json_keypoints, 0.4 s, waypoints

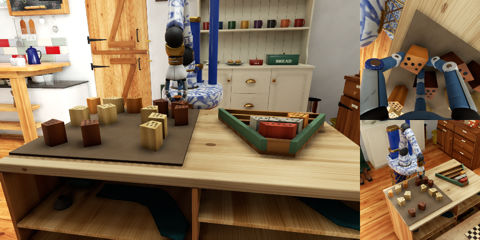R 367 17 72, -14 1 -99, 99 -2 -14, 37, tips 0 -42 147, 15 11 147, -16 11 147. Base. Camera 1318 192 285, -94 -16 -30, -17 99 -2
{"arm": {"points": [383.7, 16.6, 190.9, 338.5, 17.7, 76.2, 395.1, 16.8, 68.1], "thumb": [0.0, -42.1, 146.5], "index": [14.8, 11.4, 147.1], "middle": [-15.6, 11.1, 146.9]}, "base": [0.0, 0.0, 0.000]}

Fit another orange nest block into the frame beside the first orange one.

{"arm": {"points": [413.7, 81.2, 260.8, 378.8, 63.9, 145.3, 417.0, 82.5, 139.0], "thumb": [0.0, -23.7, 141.6], "index": [13.1, 0.4, 144.2], "middle": [-15.2, 0.3, 144.3]}, "base": [0.0, -0.5, 0.000]}
